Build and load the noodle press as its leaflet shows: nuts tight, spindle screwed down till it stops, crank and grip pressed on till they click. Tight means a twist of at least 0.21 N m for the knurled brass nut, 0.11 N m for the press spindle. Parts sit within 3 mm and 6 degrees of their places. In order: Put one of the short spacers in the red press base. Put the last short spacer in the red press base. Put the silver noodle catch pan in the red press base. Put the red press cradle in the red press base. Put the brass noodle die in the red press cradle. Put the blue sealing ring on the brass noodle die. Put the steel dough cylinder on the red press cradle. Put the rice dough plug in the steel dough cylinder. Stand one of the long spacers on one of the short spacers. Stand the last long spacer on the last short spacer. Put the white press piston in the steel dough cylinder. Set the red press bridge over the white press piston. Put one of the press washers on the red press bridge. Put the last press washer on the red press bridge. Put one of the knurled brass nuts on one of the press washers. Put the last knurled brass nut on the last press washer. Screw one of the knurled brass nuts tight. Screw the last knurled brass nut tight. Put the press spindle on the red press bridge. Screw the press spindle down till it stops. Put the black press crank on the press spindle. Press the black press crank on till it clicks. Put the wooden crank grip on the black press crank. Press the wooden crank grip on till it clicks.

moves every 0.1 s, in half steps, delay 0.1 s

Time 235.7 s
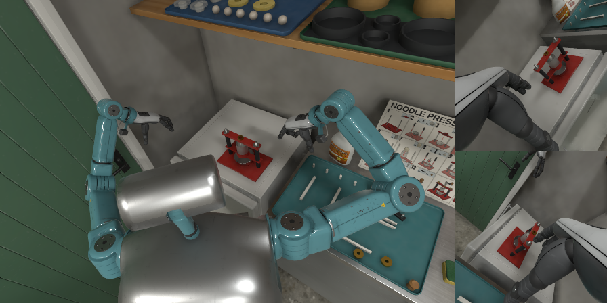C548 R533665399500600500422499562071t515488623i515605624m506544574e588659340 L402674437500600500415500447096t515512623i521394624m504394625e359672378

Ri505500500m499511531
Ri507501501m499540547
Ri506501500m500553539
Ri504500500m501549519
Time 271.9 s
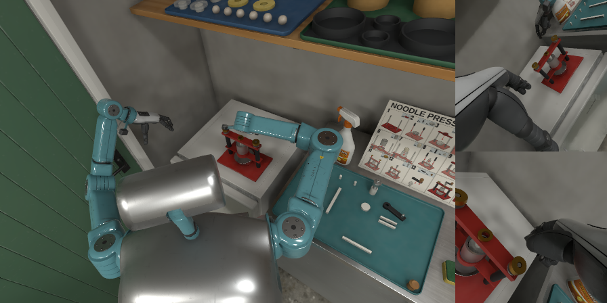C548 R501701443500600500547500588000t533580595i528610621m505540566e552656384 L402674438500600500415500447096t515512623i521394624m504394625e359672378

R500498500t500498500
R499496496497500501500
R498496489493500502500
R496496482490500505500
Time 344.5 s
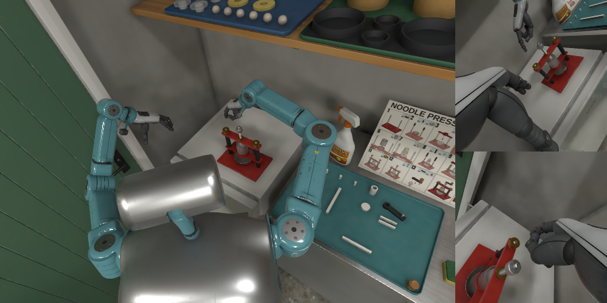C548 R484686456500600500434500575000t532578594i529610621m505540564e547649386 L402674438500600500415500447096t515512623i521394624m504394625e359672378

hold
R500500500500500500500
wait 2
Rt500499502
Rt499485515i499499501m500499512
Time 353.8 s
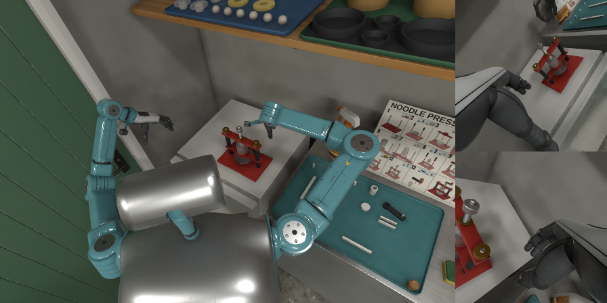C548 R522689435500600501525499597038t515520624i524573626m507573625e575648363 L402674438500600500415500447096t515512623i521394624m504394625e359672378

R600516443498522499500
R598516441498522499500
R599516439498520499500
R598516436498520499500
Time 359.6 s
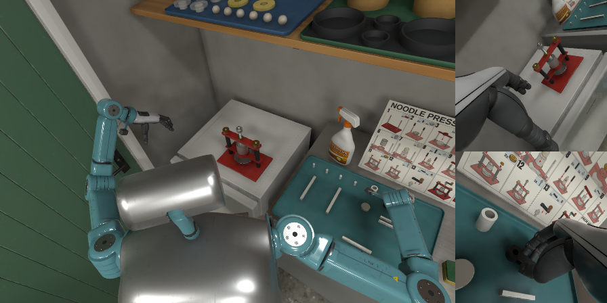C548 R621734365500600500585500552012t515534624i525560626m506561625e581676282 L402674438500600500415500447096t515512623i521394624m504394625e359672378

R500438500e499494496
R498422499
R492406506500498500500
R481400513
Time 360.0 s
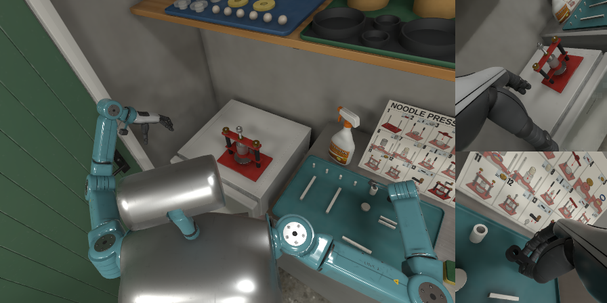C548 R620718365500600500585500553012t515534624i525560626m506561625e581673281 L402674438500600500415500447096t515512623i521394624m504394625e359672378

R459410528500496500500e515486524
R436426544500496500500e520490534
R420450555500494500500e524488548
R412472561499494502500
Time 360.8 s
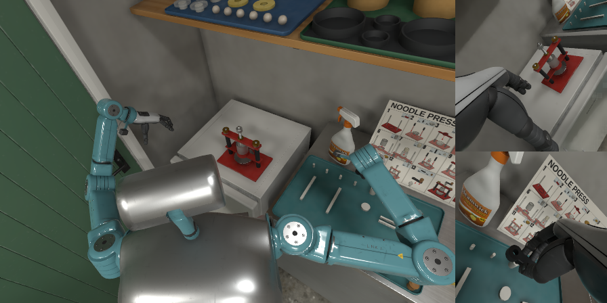C548 R589699386500600500580500560012t515534624i525560626m506561625e590665302 L402674438500600500415500447096t515512623i521394624m504394625e359671378

R405486563499494502500
R405486563499492502500
R405486563500492500500
R407486563500492500500
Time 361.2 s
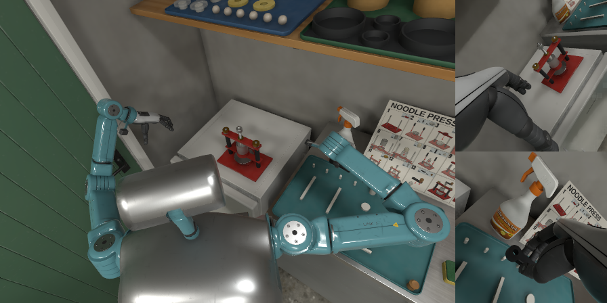C548 R569696399500600500577500564012t515534624i525560626m506561625e591658323 L403674438500600500415500447096t515512623i521394624m504394625e359671378

R407486563499492502500
R407486563499492502500
R405486563500492500500t504526489i496485494e459464607 Le500502500
R405486563502492501500e451462600
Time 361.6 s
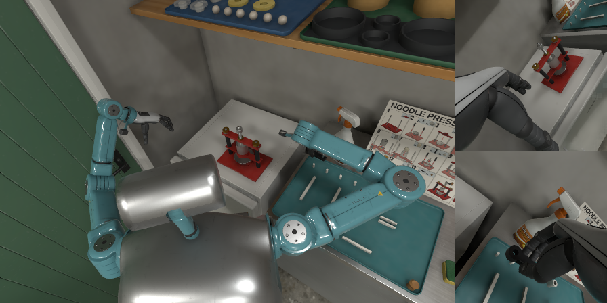C548 R549693412500600499573501568012t515534624i524560626m506561625e585652347 L403674438500600500415500447096t515512623i521394624m504394625e359672378

R407484563502494501500
R407484563500494500500
R407486563500492500500
R407486563502492501500
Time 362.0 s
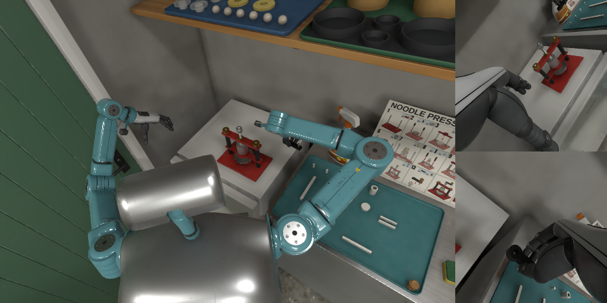C548 R530690426500600499570501571012t515534624i522561626m505561625e572646366 L403674438500600500415500447096t515512623i521394624m504394625e359672378

R407486563502492501500
R405486561502492501500e417480563
R405486561502492501500
R407484561502494501500
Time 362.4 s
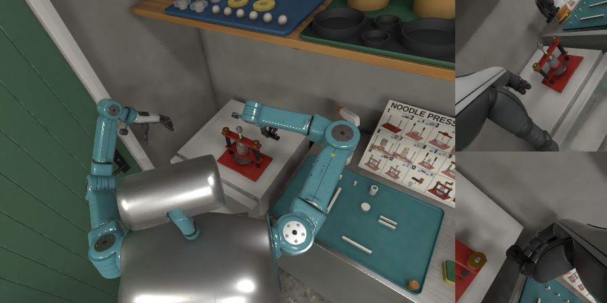C548 R510687439500600500566501575012t515534624i522561626m505561625e555642380 L402674438500600500415500447096t515512623i521394624m504394625e359672378

R412486559500494500500
R420488555502494501500
R434496545502494501500
R450506534502494501500t502526490
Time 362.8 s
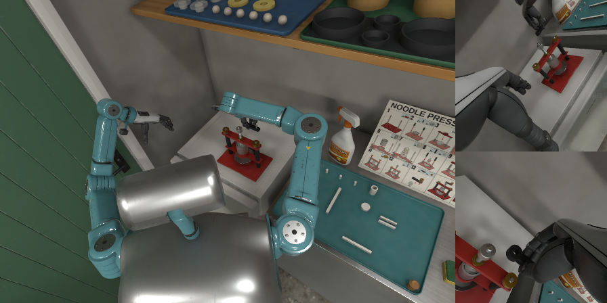C548 R493685450500600499563501578012t515534624i522561626m505561625e537642388 L402674438500600500415500447096t515512623i521394624m504394625e359672378

R472514520
R489516509
R499510502
Re500496500
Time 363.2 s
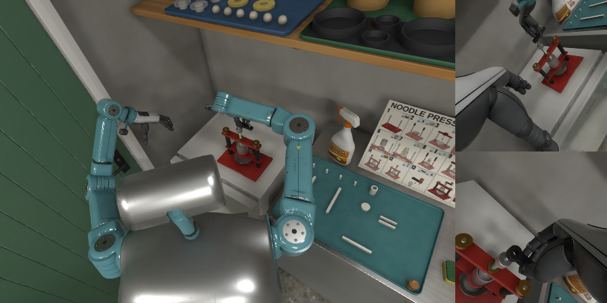C548 R489688453499600500562501579012t514533624i522560625m505561625e533643389 L403674438500600500415500447096t515512623i521394624m504394625e359672378

hold
hold
hold
hold
R500502500503500499500
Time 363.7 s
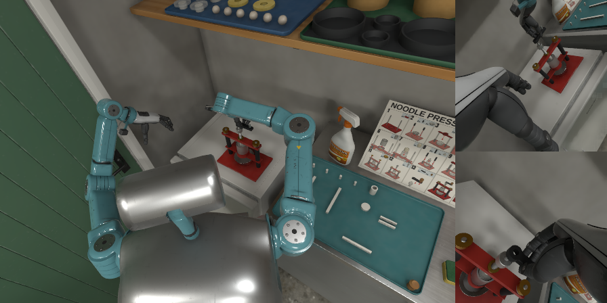C548 R489688453499600500562500579012t514533624i522560625m505561625e533643389 L402674438500600500415500447096t515512623i521394624m504394625e359672378

R498502499504500499500
R497504497
R497506497504502501500
R498508499
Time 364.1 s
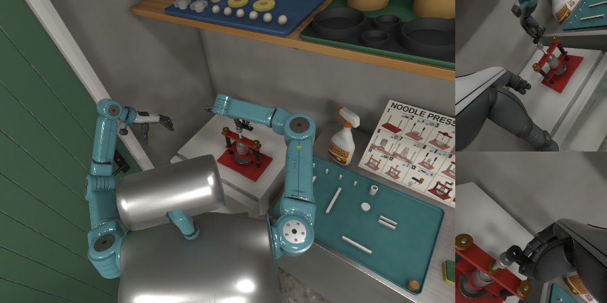C548 R489688453500600502562499578012t514533624i522560625m505561625e533643389 L402674438500600500415500447096t515512623i521394624m504394625e359672378

R500510500
R500510500
R502510501
R500508500
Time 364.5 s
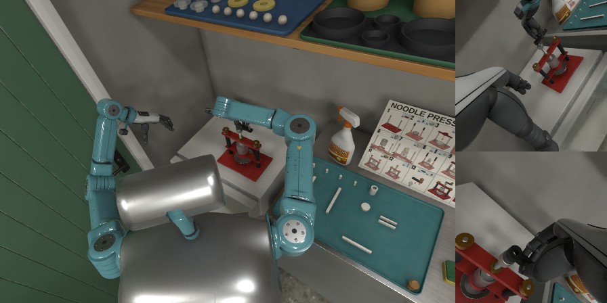C548 R489690453499600503563498578012t514533624i522560625m505561625e534644389 L402674438500600500415500447096t515512623i521394624m504394625e359672378

R500508500
R500508500
R500508500
R500506500
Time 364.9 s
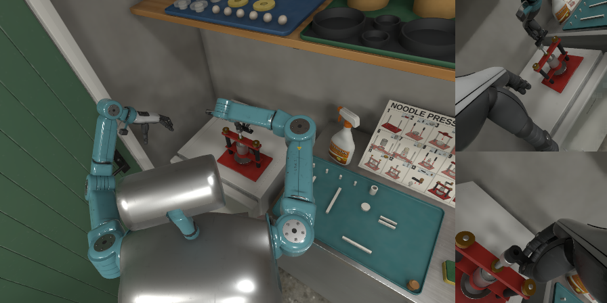C548 R489692453499600503563498578012t514533624i522560625m505561625e534645389 L402674438500600500415500447096t515512623i521394624m504394625e359672378

R500504500
hold
hold
Rt501520493i499488496m500491496
Rt500507498i500496499m500497499
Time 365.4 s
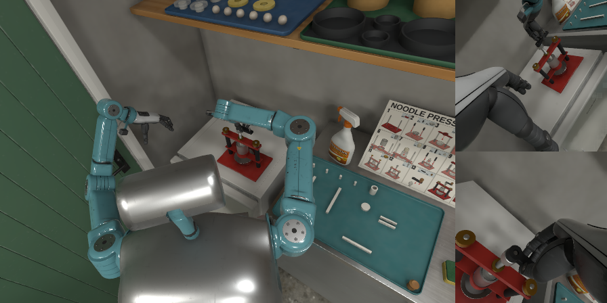C548 R489693453499600503563498578012t514533624i522560625m505561625e534645390 L402674438500600500415500447096t515512623i521394624m504394625e359672378

Rt500499500i500501500m500501500
R500502500t500499500i499501500m500501500
Rt500499500i499502500m500502500
Rt500498500i500502500m500502500
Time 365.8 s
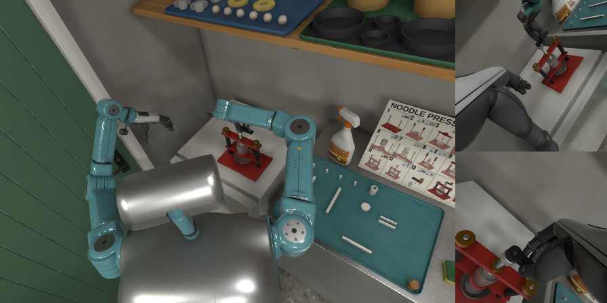C548 R489693453499600503563498578016t514531625i522562626m505563625e534645390 L402674438500600500415500447096t515512623i521394624m504394625e359672378

Rt500494500i500506500m500506500
Rt501494500i501505500m500506500
Rm501503500
Rt501499500
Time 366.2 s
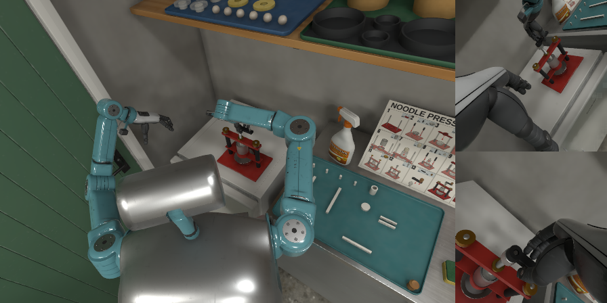C548 R489693453499600503563498578028t515525624i523568626m506568625e534645390 L402674438500600500415500447096t515512623i521394624m504394625e359672378

R500498500
R500494500i501500500
R500490500
R500482500
R500476500
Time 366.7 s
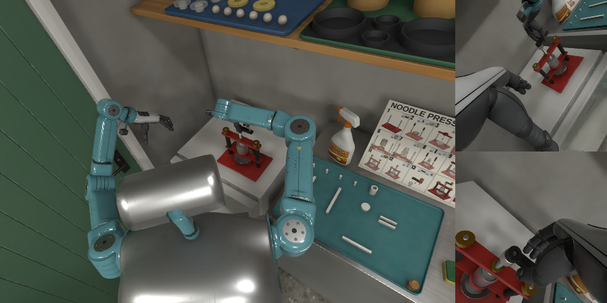C548 R489691453499600503563498578027t515525625i524568626m506568625e534645389 L402674438500600500415500447096t515512623i521394624m504394625e359672378

R500478500
R500486500
R500494500
hold
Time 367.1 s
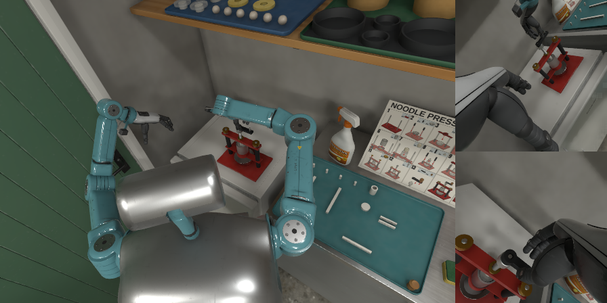C548 R489688453499600503563498578027t515525625i524568626m506568625e534643389 L402674438500600500415500447096t515512623i521394624m504394625e359672378

hold
Rt500506500i500493500m500495501
Rt500511500m500489501
Rt500508500i500493500m500492500
Rt500505499i500494499m500494499
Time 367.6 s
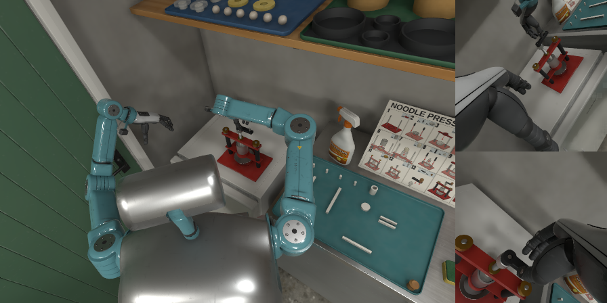C548 R489688453499600503563498578014t515532625i524562626m507561626e534643389 L402674438500600500415500447096t515512623i521394624m504394625e359672378

Rt500502499i499496499m500497499
Rt501510497i499494498m500494498
Rt500500501i499500500m500499500
Rt501506498i499496499m500497498
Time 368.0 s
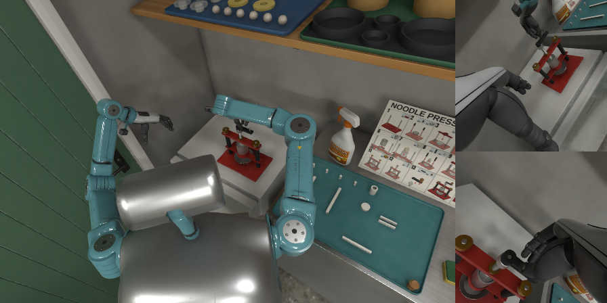C548 R489688453499600503563498578001t516539623i523556624m507555624e534643389 L402674438500600500415500447096t515512623i521394624m504394625e359672378

Rt499497501i501501501m500502501
hold
R497500503i501502501
R489502507498500499500
R481504513496500499500
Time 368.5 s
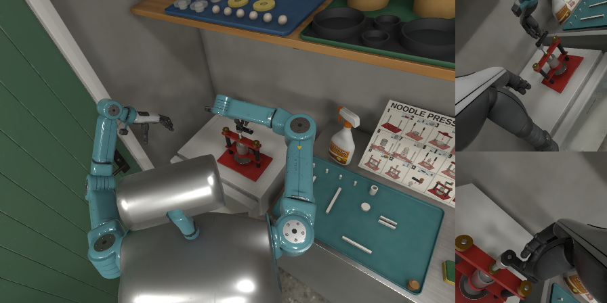C548 R488688453499600503563498578004t515537624i524556625m507556625e532643389 L403674438500600500415500447096t515512623i521394624m504394625e359672378

R475506517496498499500
R478508516496500499500
R486510510
R494512504
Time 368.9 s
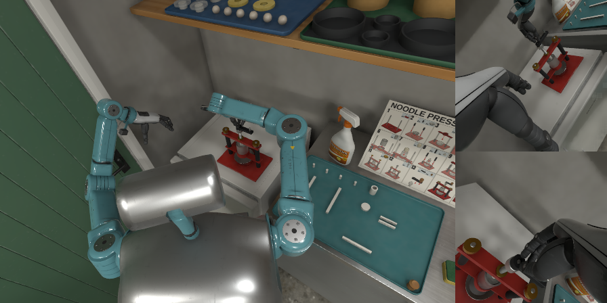C548 R484689456500600500563500578004t515537624i524557625m507557625e526644391 L402674438500600500415500447096t515512623i521394624m504394625e359672378

R499512502
R500516500e503498499
R498520499e500500500
R498524499
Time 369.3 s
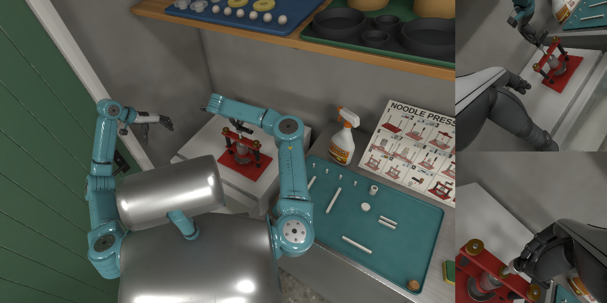C548 R484690456500600501563499578004t515537624i524555625m506556625e526644391 L402674437500600500415500447096t515512623i521394624m504394625e359672378

R499530497i500502501
R499534497m500502501
R499538497i500503501
R499540497t501501500i501504501
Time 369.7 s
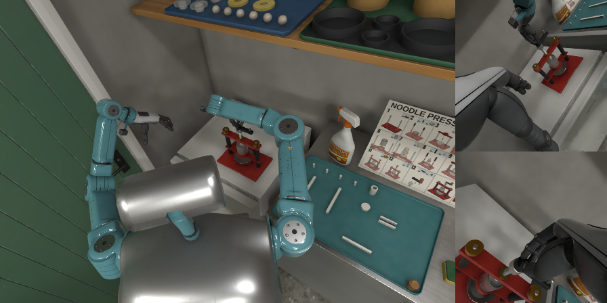C548 R484690457500600503563498578004t515536624i523555625m506555624e526644391 L402673437500600500415500447096t515512623i521394624m504394625e359672378

Rm500503502
R499534497i501505502
R499526497m500504502
R499518497t501502500
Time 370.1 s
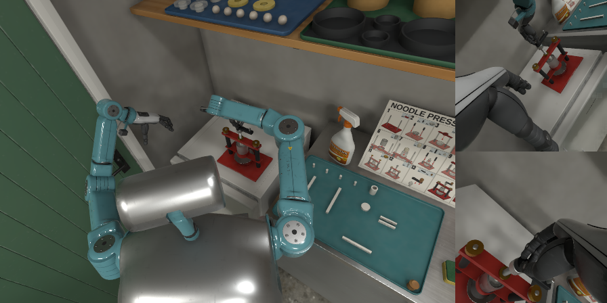C548 R484690456501600502563498578004t515536624i523555625m506556624e526644391 L402674437500600500415500447096t515512623i521394624m504394625e359672378

R499510497i501505502m501504502
R499500497t501501500i502505502m501504502
R500492500t500499500
R500486500
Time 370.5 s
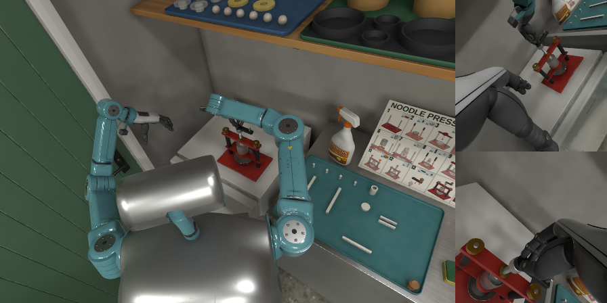C548 R484690456500600500563500578007t516538624i525560627m507560626e525644391 L402674438500600500415500447096t515512623i521394624m504394625e359672378

R500480500i500499499m500498499
R500484500i499497499
R500492500i499497499
hold
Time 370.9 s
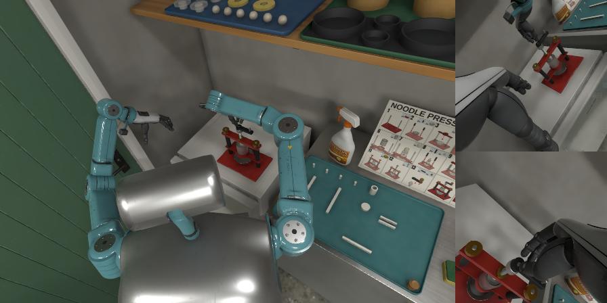C548 R483687456500600500563500578006t515537624i524558626m507558625e525642391 L402673438500600500415500447096t515512623i521394624m504394625e359672378

Rm499499500
hold
R500498500t500497500i500503500m500503500
R500492500t500491500i500508500m500509500
R502484501t500486500i500514500m500514500
R508474494500496500500t500486500i500514500m500514500
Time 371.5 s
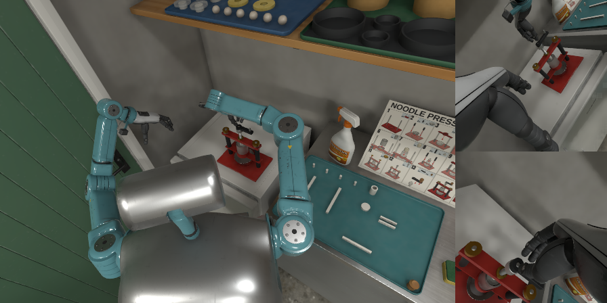C548 R484685456500600500562500578021t515529624i524565625m506565625e525642390 L402674438500600500415500447096t515512623i521394624m504394625e359672378

R520468484500492500500t500490500
R541480465500484500500
R563500452500478500500e598494474
R578516440499474502500e617504462
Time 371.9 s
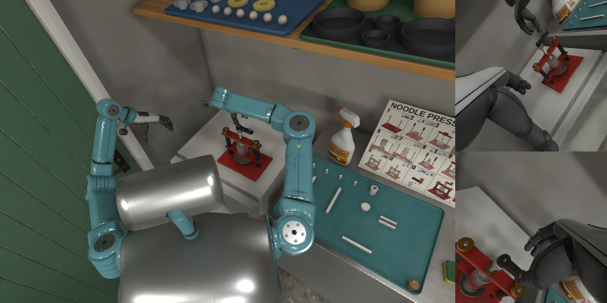C548 R491681450501600501554499584039t515520624i524574625m506574625e538639387 L402674438500600500415500447096t515512623i521394624m504394625e359672378

R584524434497470501500e623516449
R586526432498468499500e618522439
R586524432498468499500e614526427
R586524432497468501500e607526414
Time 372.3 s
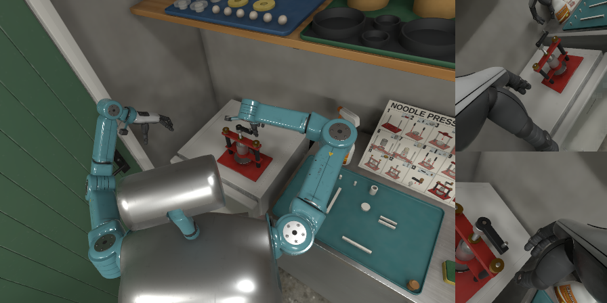C548 R509686436501600501534499594040t515519624i524574625m506575625e563643374 L402674438500600500415500447096t515512623i521394624m504394625e359672378

R586524432497468501500
R586524432498470499500
R585524430498470499500
R581524428500470500500
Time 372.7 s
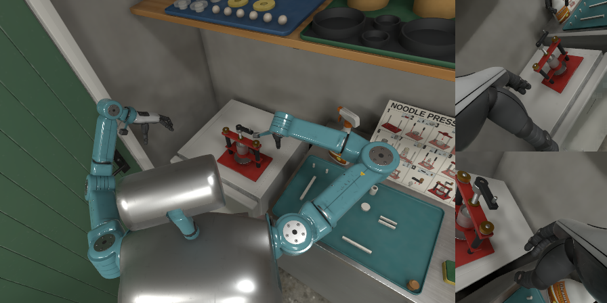C548 R527691422500600500512500599040t515519624i524574625m506575625e582650352 L402674438500600500415500447096t515512623i521394624m504394625e359671378

R580524426499470502500
R579524423497470501500
R579522423498470499500
R575522422498470499500e511536369
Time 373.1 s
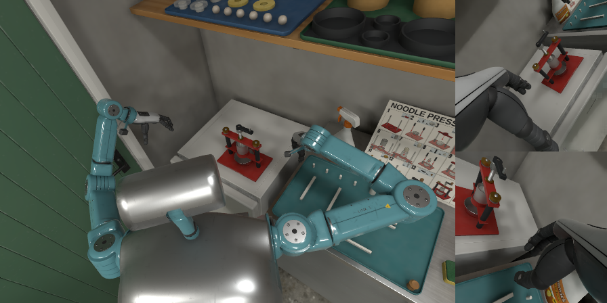C548 R544696406500600500490500599040t515519624i524574625m506575625e591658324 L403674438500600500415500447096t515512623i521394624m504394625e359671378

R574522420498470499500e499536373
R573522417500470500500e485536377
R571522416500470500500e477532389
R570522414498470499500e471532399
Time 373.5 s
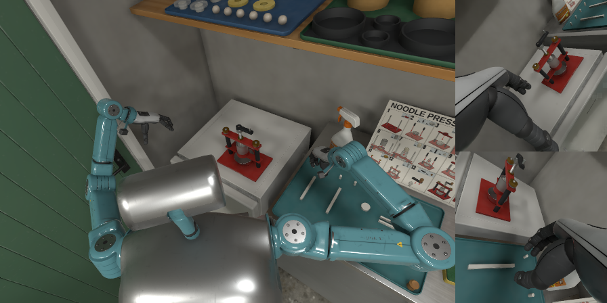C548 R559700388500600501469499595040t515519624i524574625m506575625e589665298 L403673438500600500415500447096t515512623i521394624m504394625e359672379

R568522413498470499500e466530413
R564522412498472499500e463530422
R564522412498472499500
R563522409498472499500
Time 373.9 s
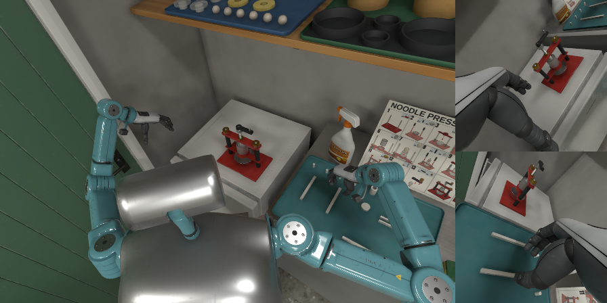C548 R572705370500600501450499587040t515519624i524574625m506575625e581671281 L402674438500600500415500447096t515512623i521394624m504394625e359672378

R561522409498470499500
R559520406498472499500e469516460
R559520406499472497500e473512468
R558520406499472497500e477506473
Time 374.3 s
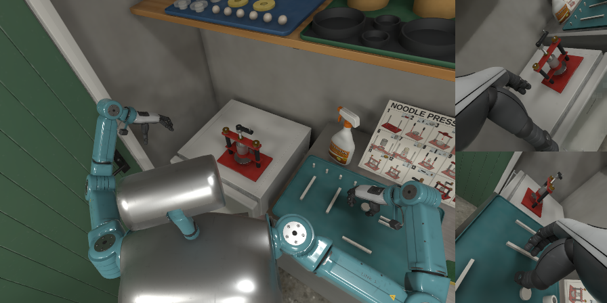C548 R584709351499600501434499575040t515519624i524574625m506575625e574675271 L402674438500600500415500447096t515512623i521394624m504394625e359672378

R558520406496472499500e485502482
R558522406496472499500
R558522406496472499500e496478488
R558520404496472499500e500450487 Le500498500
